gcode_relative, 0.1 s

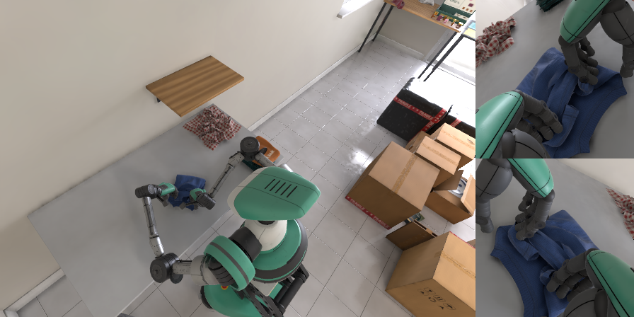R 432 61 34, 1 11 -99, 90 -44 -4, 31, tips 15 24 125, 21 70 125, 4 70 125, -12 71 122, -27 72 109. L 531 130 37, -9 2 -100, -14 99 3, 31, tips 15 -24 124, 21 -70 125, 4 -70 125, -13 -70 121, -28 -72 110. Base. Camera -17 412 1225, 33 -49 -80, -73 -67 11

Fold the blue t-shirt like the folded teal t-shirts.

T1 G91 G1 X-2.1 Y4.6 Z0.3 A0.0 B0.1 C0.1 S30.9
T2 G91 G1 X-2.9 Y4.2 Z0.6
